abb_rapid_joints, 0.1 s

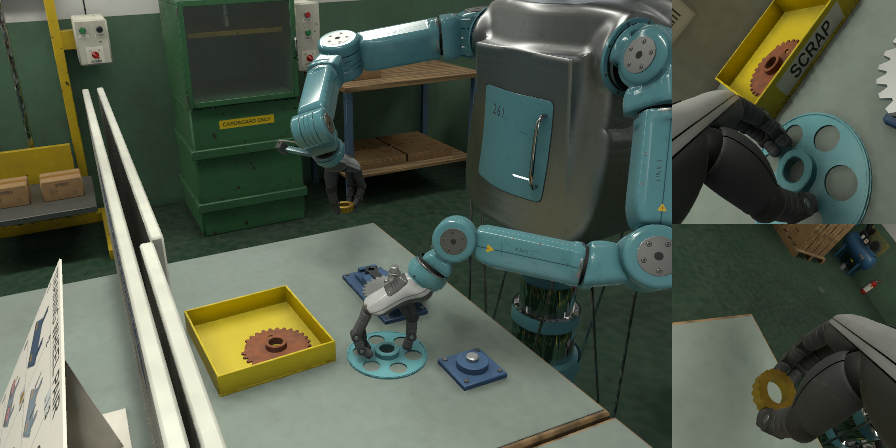R joints 88 29 -106 88 104 -103 -149, 393 -209 129, -1 0 -100, -88 -48 1, 35, tips 14 22 124, 21 73 125, 4 71 124. L joints 22 28 -39 102 17 -64 27, 476 156 19, 0 0 -100, -96 27 0, 52, tips 15 -13 124, 21 -80 125, 4 -80 125. Torso joints 358. Base. Camera 880 951 624, -34 -85 -39, -92 39 -3
T_ROB_R: MoveAbsJ [88.3,28.6,-105.8,87.9,104.0,-102.9,-148.6], vmax, fine, tool0;
T_ROB_R: g_MoveTo 35.1;
T_ROB_R: Set_thumb [13.7,21.9,124.0];
T_ROB_R: Set_index [20.6,72.9,125.3];
T_ROB_R: Set_middle [4.5,71.1,124.4];
T_ROB_L: MoveAbsJ [22.4,27.9,-38.5,101.9,16.8,-63.8,27.1], vmax, fine, tool0;
T_ROB_L: g_MoveTo 52.1;
T_ROB_L: Set_thumb [15.4,-13.0,124.2];
T_ROB_L: Set_index [20.7,-80.1,125.3];
T_ROB_L: Set_middle [4.0,-80.1,124.9];
Set_torso [358.0];
Set_base [0.0,0.0,0.0];

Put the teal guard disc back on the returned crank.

T_ROB_R: MoveAbsJ [88.3,28.5,-105.8,87.5,104.1,-103.0,-148.7], vmax, fine, tool0;
T_ROB_R: g_MoveTo 20.0;
T_ROB_R: Set_thumb [15.8,41.6,119.2];
T_ROB_R: Set_index [20.4,59.5,122.3];
T_ROB_R: Set_middle [4.2,65.7,123.0];
T_ROB_L: MoveAbsJ [22.3,27.6,-38.6,100.8,16.5,-62.9,27.0], vmax, fine, tool0;
T_ROB_L: g_MoveTo 31.9;
T_ROB_L: Set_thumb [15.4,-25.0,124.3];
T_ROB_L: Set_index [20.7,-68.1,125.3];
T_ROB_L: Set_middle [4.0,-68.1,124.9];
Set_base [0.1,0.0,0.0];
